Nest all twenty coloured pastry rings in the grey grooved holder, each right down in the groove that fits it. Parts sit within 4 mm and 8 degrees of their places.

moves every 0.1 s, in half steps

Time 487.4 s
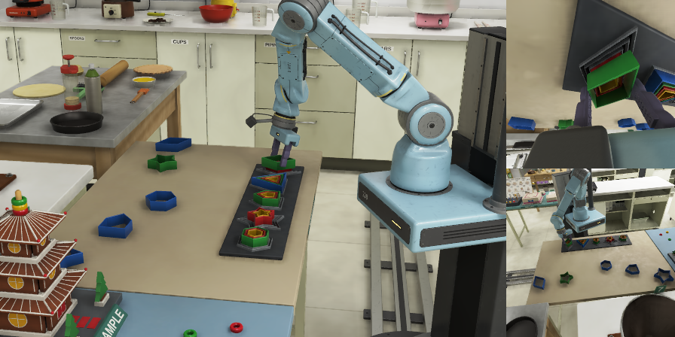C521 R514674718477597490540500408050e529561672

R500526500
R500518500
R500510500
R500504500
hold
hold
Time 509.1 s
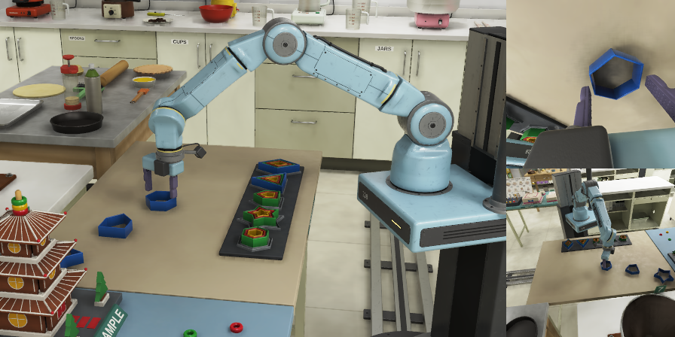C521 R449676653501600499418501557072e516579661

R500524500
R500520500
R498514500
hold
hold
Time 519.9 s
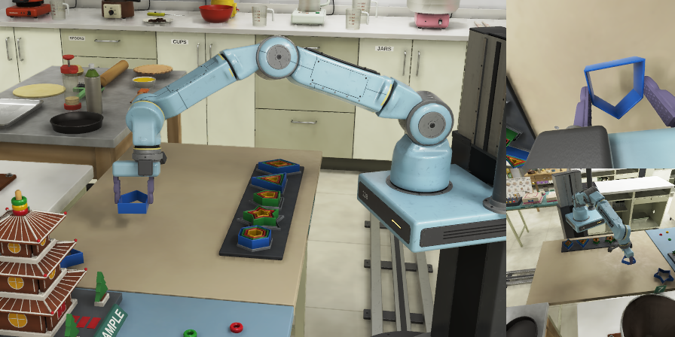C521 R441667626501597475400500494063e512589660

R599496552500446498500
R608498557500440500500
R614498560500436500500
R614500562500436498500
R614502562502436498500
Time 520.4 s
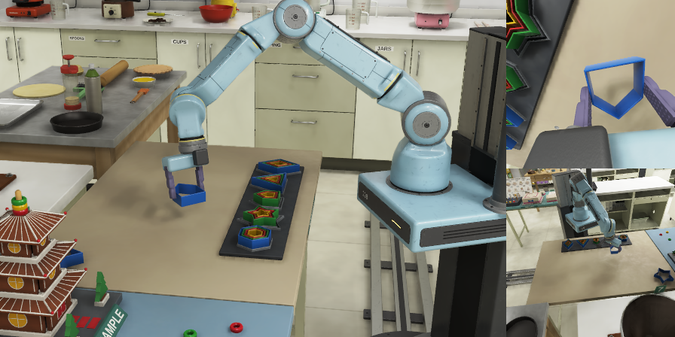C521 R471667642514597480419500441063e522570677

R617502563502434500500
R617500563500434500500
R615500564500436498500
R610502560500438498500
R595506552500446498500
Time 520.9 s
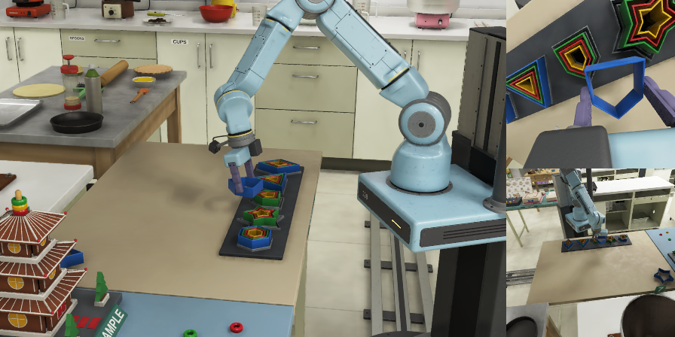C521 R501667658523597491466499406063e535557689

R573510544500458498500
R549512529500470498500
R529512516500482500500
R513510508
R505508503
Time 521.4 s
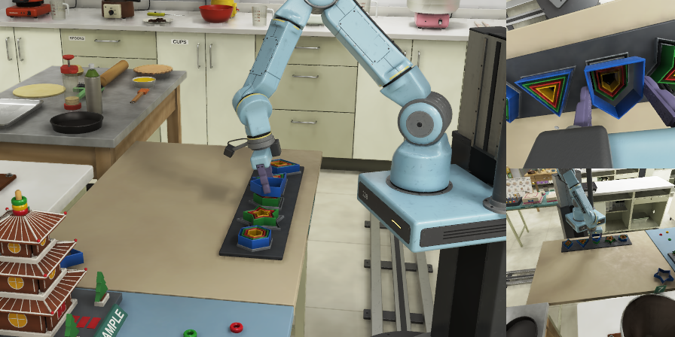C521 R511670664524597496485499401063e539554693

hold
hold
hold
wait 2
R500512500500498500500
R500524500
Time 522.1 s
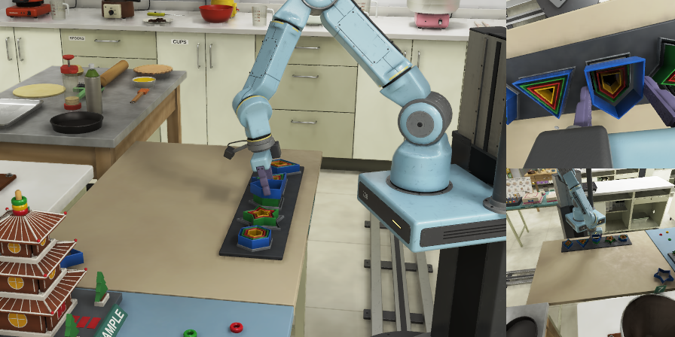C521 R511672664524597496486499401063e538555693

R500530500
R500530500
R500526500
R500518500
R500508500
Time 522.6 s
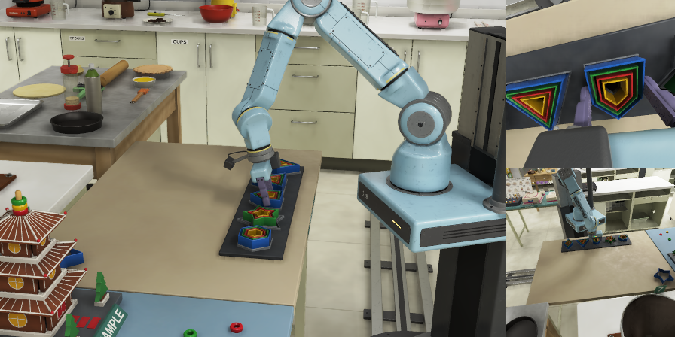C521 R511678664524597496486499401064e534560693

hold
hold
R500502500500500500510
R500500500
R500498502
R500492502
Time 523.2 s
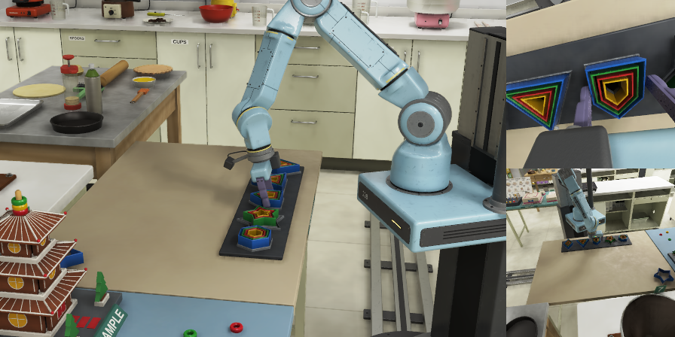C521 R511678664524597496486499401072e534560693

R500476502
R500460500
R495464497500508502500
R485478492501520504500
R473488484503536506500
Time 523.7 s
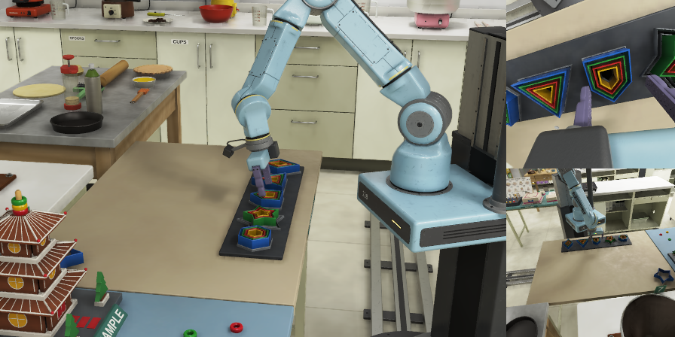C521 R509671663522597494475499403072e539555693

R464492477503550510500
R455494470506562513500
R447496470508572513500
R447500470510574513500
R447502472512572512500
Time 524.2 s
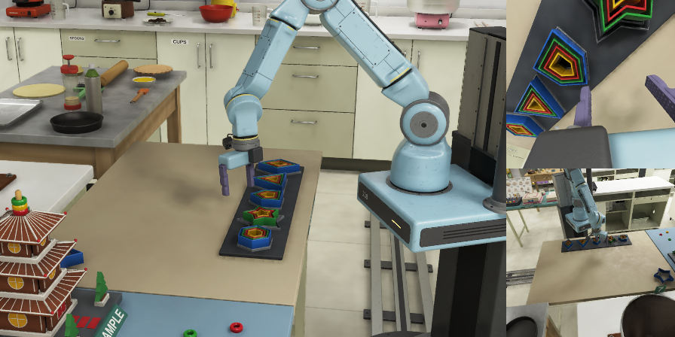C521 R497670656508599492428500431072e537553682

R449500469512572510500
R449498469513572508500
R449500471515574506500
R449500471515574504500
R449500473516574502500e483526416
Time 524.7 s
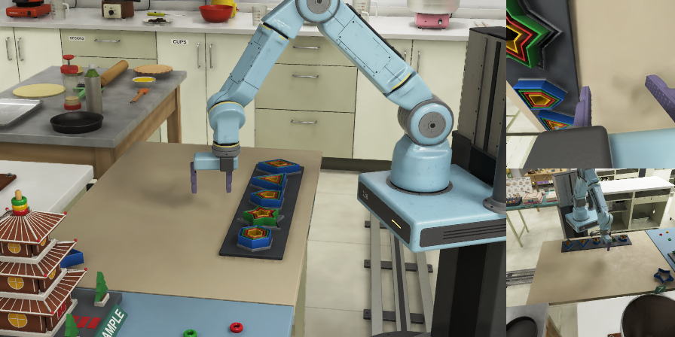C521 R482670648500600505400500500072e534556662

R451498473516574500500e482532418
R453500471516574496500
R453500473515572494500
R455500470513572494500
R455500468513574492500
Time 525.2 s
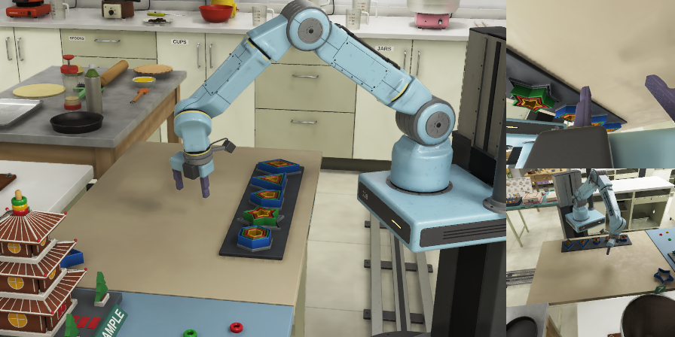C521 R471669640510598514419500559072e527567644

R455500470510574488500
R455500468508574489500
R455500468508574487500
R456500466506572485500
R456502466502570486500
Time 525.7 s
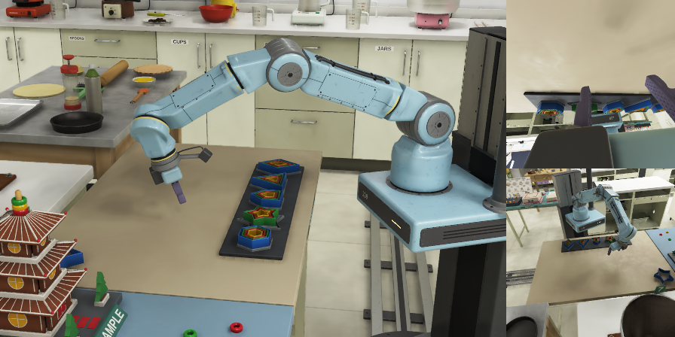C521 R457669630533594507482499598072e517588638

R459500468500568486500
R461500469498568486500
R465500469496566486500
R471500468494568487500
R479500469492572487500
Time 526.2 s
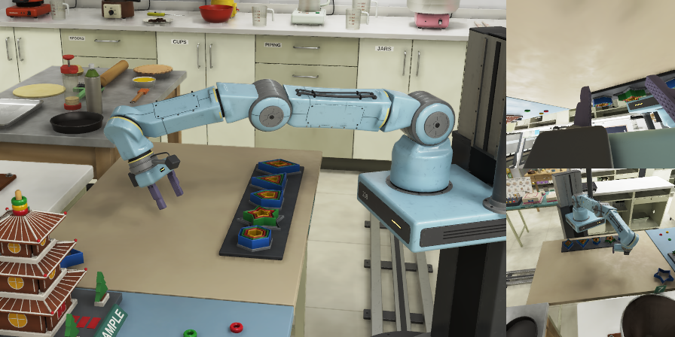C521 R449669622541590483538499592072e508613644

R477498467490574487500
R471496466488574490500
R458500466487574492500
R450496463485574494500
R438498463485574494500
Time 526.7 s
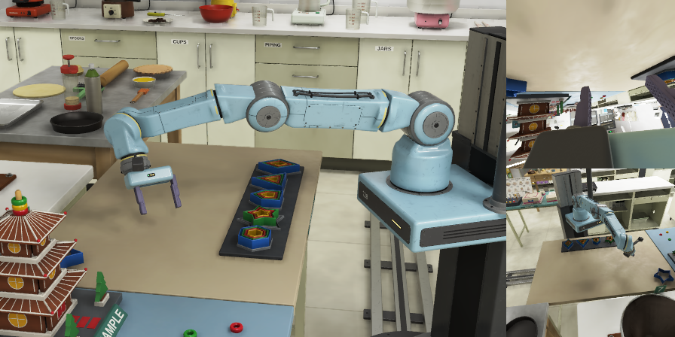C521 R438669612523582447592500540072e506615649

R430500462485574496500
R422498463484574500500
R418496464482576503500
R414496464482576505500
R414496464485574506500
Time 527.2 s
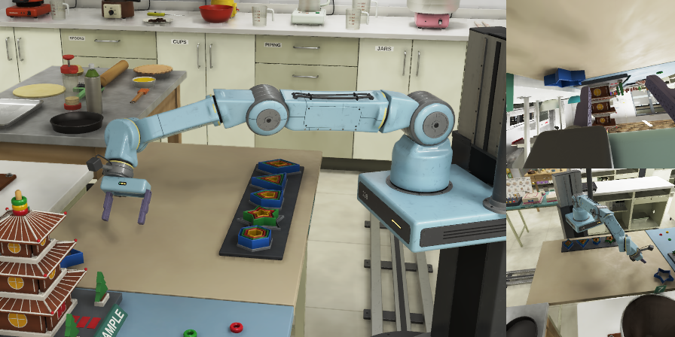C521 R417668602481572434596499472072e506617648

R418498468485574508500
R429498472487574510500e515478451
R442500476490568512500
R453506483492556511500
R466512491495542509500
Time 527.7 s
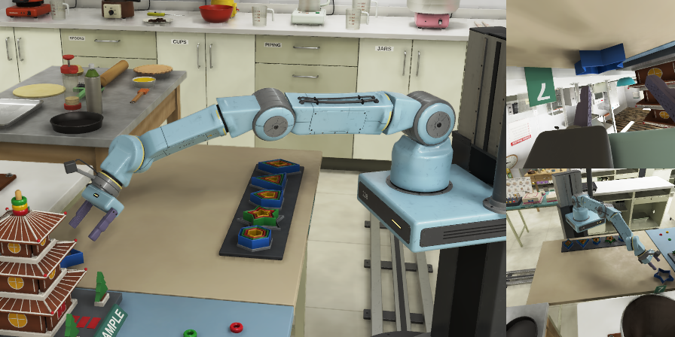C521 R401669595441563450564499423072e509617637

R479514493499526506500
R489510496501514504500
R494508501500506502500
R498504502
hold
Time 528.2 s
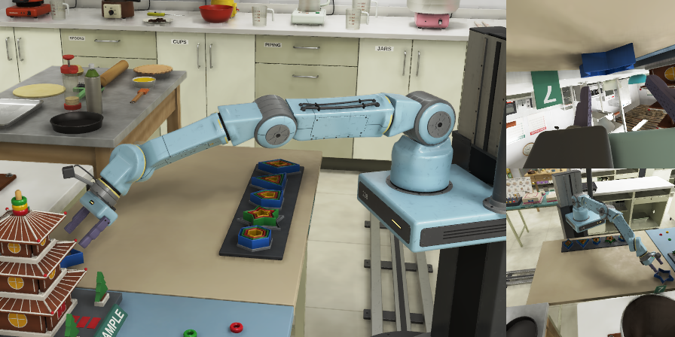C521 R399672595435562456556500417072e510620634

R500500500
hold
hold
R499504504
R497510509
R497518509498500500500
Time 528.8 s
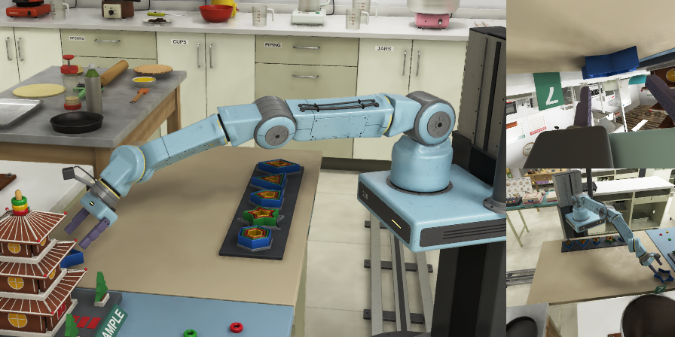C521 R399673596435562456556500417072e509621635

R499522504
R500526502
R500526502
R500522500
R502514498
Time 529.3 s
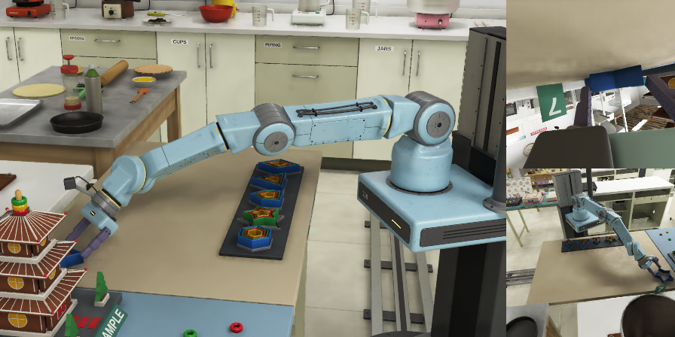C521 R399679596435561455557499418072e509625636

R502508498
hold
hold
R500500500
R500500500500500500488
hold
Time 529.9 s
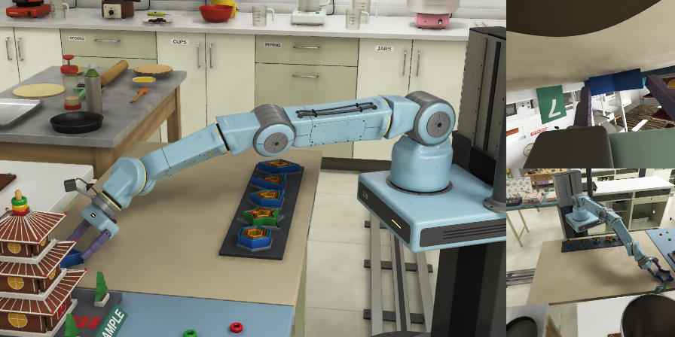C521 R399680596435561455557499417072e509626636

hold
hold
hold
R500500500500500500493
hold
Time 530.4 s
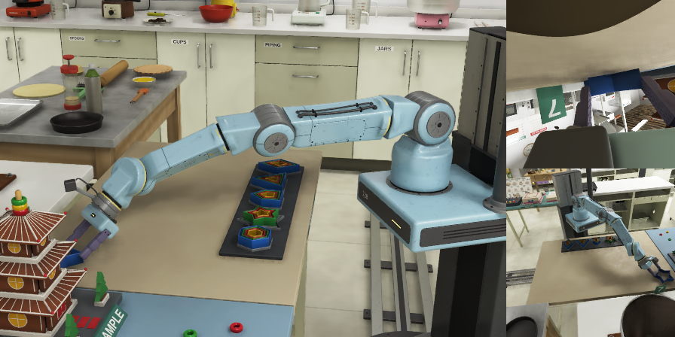C521 R399680596435561455557499418064e509626636

R500500500500500500504
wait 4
R500488500
R500476500
R500460500
R502452500
R513454504500494500500
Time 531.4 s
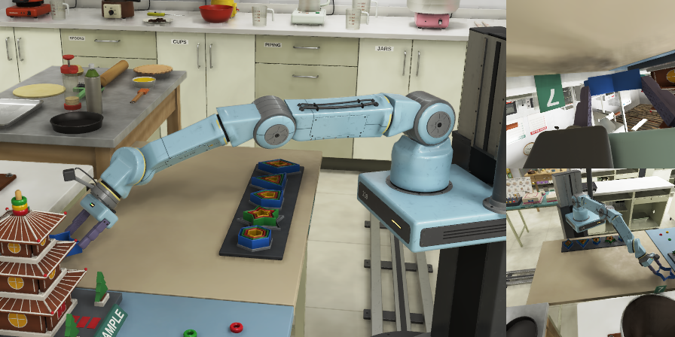C521 R399672596435561455557499418064e509619635

R528462510500484500500
R545476517500474498500
R562484519500466498500
R578490523500458500500
R598494530500448500500
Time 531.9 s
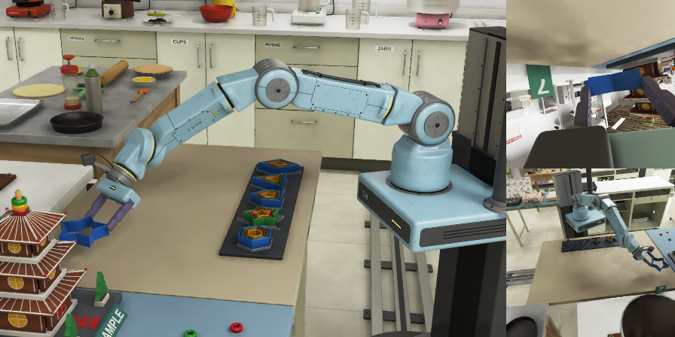C521 R412666600448561441575500434064e511598646

R613498538500438498500
R621500540500432498500
R630502543500430498500
R632502547500428498500
R633502549500428498500
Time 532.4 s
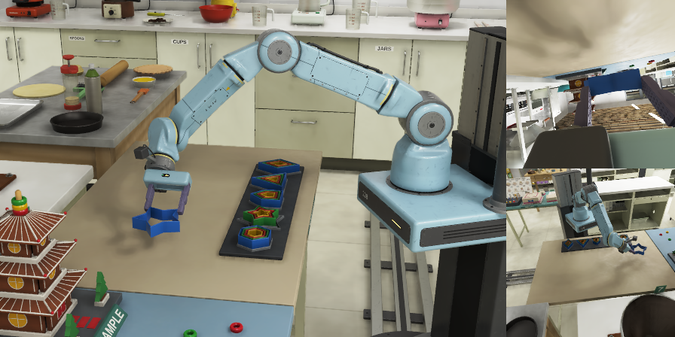C521 R445665611491561421599500489064e513584664

R633502553500426498500
R631502551500428498500
R629504553500430498500
R621504551500434498500
R602508543502442498500
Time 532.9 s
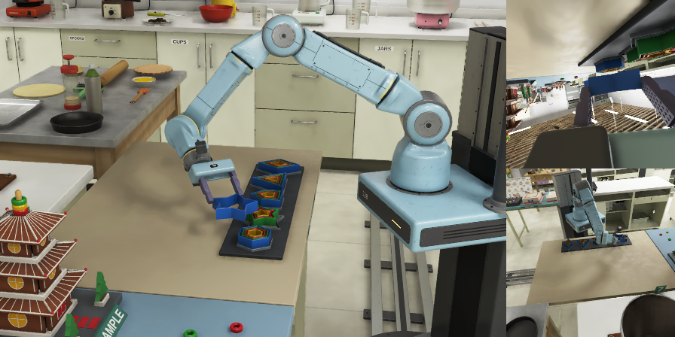C521 R480665624540560431586501551064e517578674

R576512533502456500500
R548514523500472500500
R528514514500484498500
R513510506
R502506502
